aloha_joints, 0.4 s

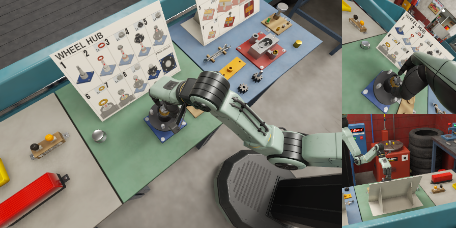R joints -12 28 103 -15 -98 19, 698 94 142, -1 0 -100, 97 -24 -1, 28, tips 20 24 149, 19 88 150, 8 53 89, -14 48 80. Torso joints 649. Camera 555 319 709, 18 -35 -92, -87 -49 1
[-0.207, 0.494, 1.804, -0.266, -1.705, 0.329, 0.24, 0.020, 0.024, 0.149, 0.019, 0.088, 0.150, 0.008, 0.053, 0.089, -0.014, 0.048, 0.080, 0.649]

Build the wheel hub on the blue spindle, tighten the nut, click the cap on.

[-0.202, 0.421, 1.935, -0.268, -1.758, 0.310, 0.24, 0.020, 0.024, 0.149, 0.018, 0.089, 0.150, 0.008, 0.053, 0.089, -0.014, 0.048, 0.079, 0.649]
